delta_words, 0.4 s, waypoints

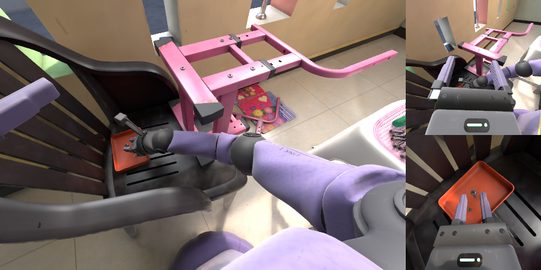R -238 468 253, -78 58 24, 29 0 96, 24. L -179 94 124, 43 8 90, 87 21 -44, 68. Camera 904, 1 85 53, 100 -1 0

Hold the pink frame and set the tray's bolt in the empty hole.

R left 14 down 6 away 6 tipaway 0 close 2 L right 2 near 1 tipaway 0
